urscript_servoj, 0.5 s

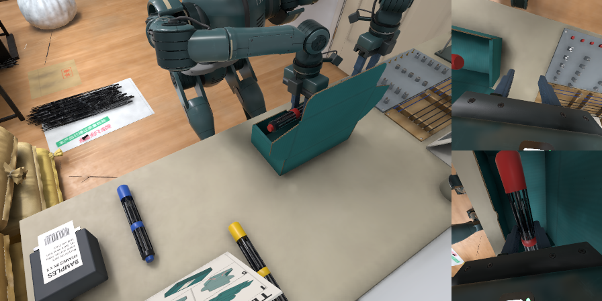R joints 112 15 -100 95 -76 83 -18, 447 -4 133, 13 0 -99, 99 10 13, 29. L joints 109 55 -91 107 -76 100 -127, 427 249 161, 0 0 -100, -1 100 0, 50. Torso joints 193. Base. Camera 819 -449 666, -53 29 -80, 50 87 -1
servoj([1.9616, 0.2655, -1.7478, 1.6529, -1.3232, 1.4443, -0.3174]) # right
rq_move(187) # right
servoj([1.8981, 0.9615, -1.5920, 1.8653, -1.3207, 1.7515, -2.2081]) # left
rq_move(138) # left
set_torso([0.193])
set_base([0.000, 0.000, 0.0000])

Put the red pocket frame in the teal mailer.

servoj([1.8603, 0.1786, -1.8170, 1.5841, -1.4202, 1.3491, -0.2189]) # right
rq_move(206) # right
servoj([1.8978, 0.9624, -1.5917, 1.8657, -1.3203, 1.7510, -2.2084]) # left
set_base([0.000, 0.000, -0.0001])
